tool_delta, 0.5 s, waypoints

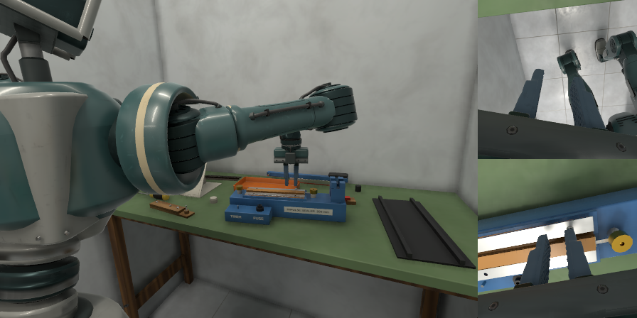R 166 282 806, 0 100 1, 97 0 -26, 19. L -394 206 758, -1 100 0, 70 0 -71, 33. Base. Camera 391, -1 23 97, 100 6 0

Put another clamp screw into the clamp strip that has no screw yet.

R473313473500500476500 L500500500
